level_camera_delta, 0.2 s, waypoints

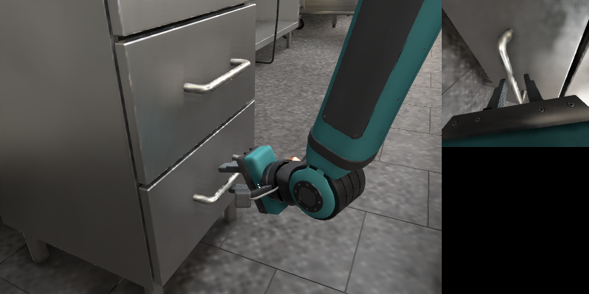R 6 378 579, -60 39 69, -37 -91 19, 36. Camera 631, -2 47 88, 100 3 0

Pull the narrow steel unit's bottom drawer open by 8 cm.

R500498500500500500500
